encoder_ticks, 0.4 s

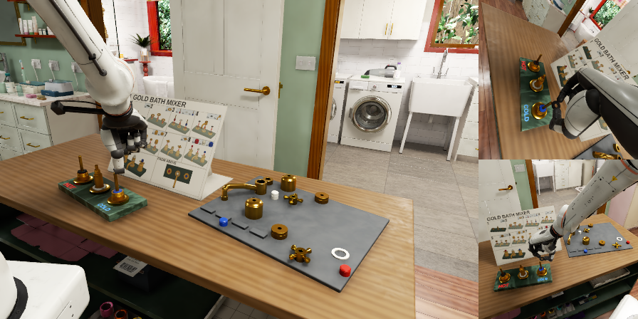R joints 9 8 131 65 21 -98, 569 6 122, 3 -1 -100, 94 34 2, 7, tips 24 46 155, 26 85 157, 9 64 89, -14 61 79, -31 59 72. Torso joints 547. Base. Camera -191 -369 464, 93 6 -36, 8 -100 2
2148,2137,3536,2783,2285,935,7,24,46,155,26,85,157,9,64,89,-14,61,79,-31,59,72,547,0,0,2048

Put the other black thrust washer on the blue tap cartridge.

2124,2136,3541,2813,2271,933,0,25,53,152,27,79,154,9,64,88,-15,61,80,-31,59,72,547,0,0,2048
